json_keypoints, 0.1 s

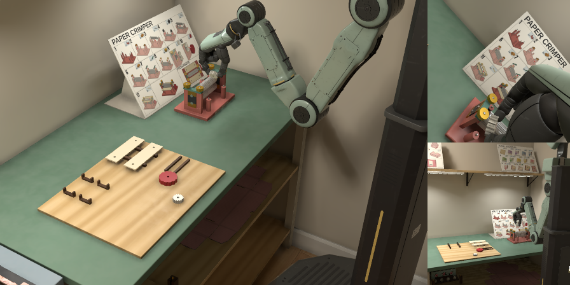R 582 81 193, 5 -13 -99, 94 34 0, 11, tips 19 35 148, 21 77 150, 8 54 76, -14 52 67. Base. Camera -651 1392 1099, 57 -61 -55, -72 -69 3
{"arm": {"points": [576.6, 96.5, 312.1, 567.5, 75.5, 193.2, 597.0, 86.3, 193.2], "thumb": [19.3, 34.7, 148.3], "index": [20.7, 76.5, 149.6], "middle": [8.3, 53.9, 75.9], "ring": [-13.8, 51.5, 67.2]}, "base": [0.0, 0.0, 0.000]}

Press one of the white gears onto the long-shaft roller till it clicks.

{"arm": {"points": [609.8, 40.0, 329.7, 601.6, 34.3, 209.7, 620.6, 40.7, 209.8], "thumb": [21.1, 50.4, 143.9], "index": [22.7, 62.3, 145.4], "middle": [8.2, 53.9, 75.8], "ring": [-13.8, 51.6, 67.1]}}
